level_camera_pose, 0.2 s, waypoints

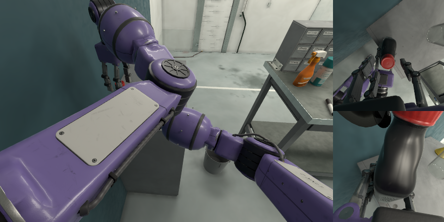R -188 507 534, -55 54 64, 76 0 65, 56. L -181 356 534, 1 100 0, 43 -1 90, 70. Camera 1483, 0 69 72, 100 0 0
R453627384445554564576500565056 L455589383501600500543499590070

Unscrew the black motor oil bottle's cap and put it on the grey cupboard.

R453627384445554564576500565046 L455589383501600500543499590030
